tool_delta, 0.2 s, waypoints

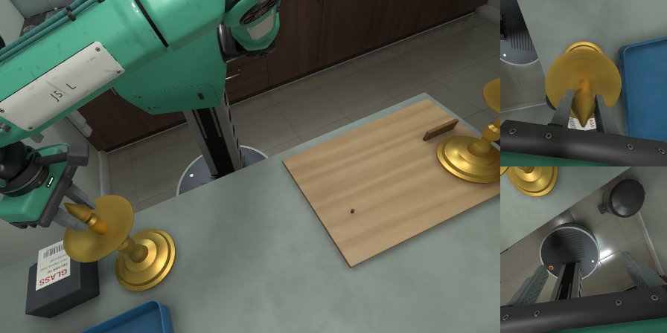R -479 375 409, 1 100 0, -100 1 -3, 110. L -351 386 206, 1 100 0, -1 0 -100, 31. Camera 642, -11 80 59, 99 13 0

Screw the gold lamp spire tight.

R500500500 L500500500500500535469
